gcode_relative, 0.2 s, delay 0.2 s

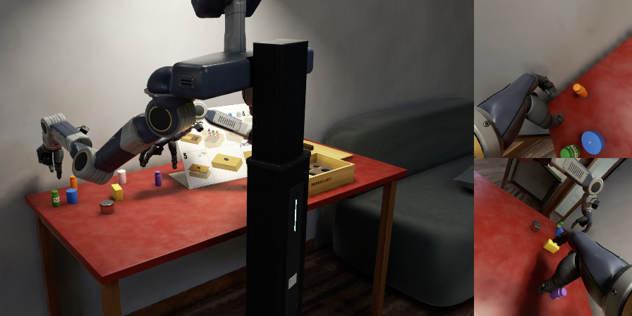R 422 -82 879, 11 20 -97, 48 85 23, 96, tips 15 -12 123, 24 106 124, 7 107 126, -10 40 66, -21 39 60. L 716 135 853, 6 -2 -100, -92 39 -6, 53, tips 15 -13 124, 23 -81 125, 6 -81 125, -10 -40 66, -22 -39 59. Base. Camera -762 1111 1452, 55 -78 -31, -82 -58 0

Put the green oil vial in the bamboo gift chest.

T1 G91 G1 X-0.3 Y0.4 Z0.2
T2 G91 G1 X-14.3 Y17.6 Z-0.3 A0.0 B0.0 C0.0 S53.7
